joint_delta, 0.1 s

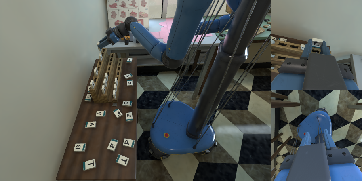R joints -6 -40 114 0 -70 35, 186 -205 804, 7 1 -100, -48 -87 -4, 44. L joints -28 2 105 -47 -70 57, 578 125 1035, 78 37 -51, 44 -90 3, 31. Torso joints 787. Base. Camera 26 763 1489, 32 -60 -73, -91 -42 -5

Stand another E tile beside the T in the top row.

R498500500500500502500 L490494470490530507485 B500500500
